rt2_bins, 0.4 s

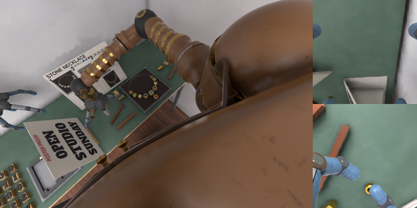R 520 76 53, -7 3 -100, 98 20 -6, 30, tips 0 -25 163, 144 0 160, 0 24 163, -144 0 159. L 737 418 167, 2 -20 -98, 68 72 -13, 190, tips 0 105 179, 105 0 179, 0 -105 179, -105 0 179. Base. Camera 85 -33 811, 31 -25 -92, -61 -79 0

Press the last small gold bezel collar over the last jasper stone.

0 145 121 125 124 122 74 216 128 128 128 128 128 128 128 128 128 128 128 128 128 128 128 128 128 128 7 128 128 128 128 128 128 128 128 128 128 128 128 128 128 128
